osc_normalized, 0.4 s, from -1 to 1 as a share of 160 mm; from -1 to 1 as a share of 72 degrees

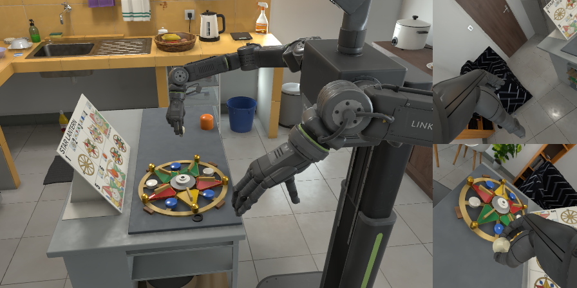R 506 -346 143, -4 -17 -98, 23 96 -18, 24, tips 12 19 104, 19 56 105, 5 56 105, -8 36 47, -18 35 42. L 358 431 426, 0 0 -100, -100 0 0, 81, tips 13 10 103, 18 -89 104, 3 -90 105, -11 -90 102, -24 -88 86. Base. Camera 488 894 830, -8 -85 -52, -99 10 0

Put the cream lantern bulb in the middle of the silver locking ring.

[0.017, 0.661, -0.096, -0.004, 0.001, 0.327, 0.77, 0.000, 0.000, 0.000, 0.000, 0.000, 0.000, 0.000, 0.000, 0.000, 0.000, 0.000, 0.000, 0.000, 0.000, 0.000, 0.000, 0.002, -0.001, 0.000, 0.000, 0.000, -1.00, 0.000, 0.000, 0.000, 0.000, 0.000, 0.000, 0.000, 0.000, 0.000, 0.000, 0.000, 0.000, 0.000, 0.000, 0.000, 0.000, 0.000, 0.000]
